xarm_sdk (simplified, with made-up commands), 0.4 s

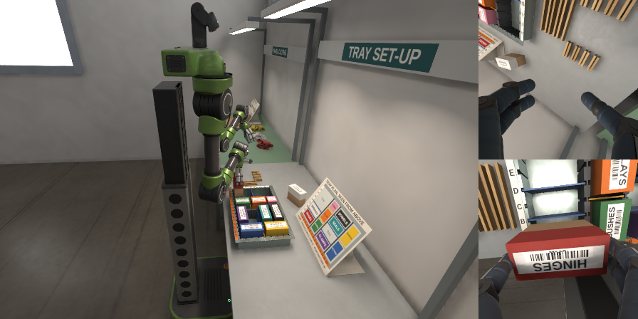R 221 128 1044, 0 -2 -100, 0 -100 2, 111, tips 0 -64 147, 12 64 147, -12 64 147. L 350 503 1134, 35 -42 -84, -20 84 -50, 59, tips 0 39 145, 12 -38 147, -12 -38 146. Base. Camera 80 -1102 1791, 10 89 -45, 99 -11 2
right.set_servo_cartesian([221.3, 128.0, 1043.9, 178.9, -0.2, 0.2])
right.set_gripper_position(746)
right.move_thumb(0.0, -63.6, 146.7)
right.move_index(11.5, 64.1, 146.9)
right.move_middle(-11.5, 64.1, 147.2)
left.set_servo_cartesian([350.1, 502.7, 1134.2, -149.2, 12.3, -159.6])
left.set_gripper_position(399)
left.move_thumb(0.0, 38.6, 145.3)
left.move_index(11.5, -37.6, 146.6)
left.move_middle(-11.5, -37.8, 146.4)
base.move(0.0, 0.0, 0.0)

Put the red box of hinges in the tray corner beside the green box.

right.set_servo_cartesian([221.3, 128.2, 1038.1, 179.2, -0.1, 0.2])
right.set_gripper_position(646)
right.move_thumb(0.0, -45.0, 149.3)
right.move_index(11.5, 46.5, 149.0)
right.move_middle(-11.5, 47.9, 149.9)
left.set_servo_cartesian([350.0, 502.0, 1134.5, -149.1, 12.3, -159.6])
left.set_gripper_position(402)
left.move_thumb(0.0, 38.9, 145.3)
left.move_index(11.5, -37.7, 146.6)
left.move_middle(-11.5, -37.9, 146.3)
base.move(0.0, 0.1, 0.0)
